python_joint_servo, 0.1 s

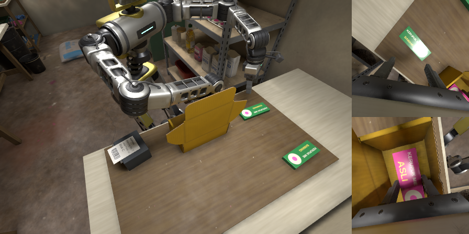R joints 84 22 -101 87 -93 92 7, 434 -114 76, -13 -23 -97, -86 50 0, 57. L joints 89 29 -93 76 -97 80 -132, 567 152 153, 17 0 -99, 0 -100 0, 78. Torso joints 385. Base. Camera 642 -520 662, -41 50 -77, 82 57 -7
right.servo_j([1.464, 0.384, -1.756, 1.523, -1.631, 1.606, 0.114])
right.gripper.move(0.057)
left.servo_j([1.559, 0.504, -1.620, 1.321, -1.694, 1.398, -2.310])
left.gripper.move(0.078)
torso.move(0.385)
base.move(0.000, 0.000, 0.000)

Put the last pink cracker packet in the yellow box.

right.servo_j([1.445, 0.379, -1.765, 1.511, -1.647, 1.585, 0.111])
right.gripper.move(0.054)
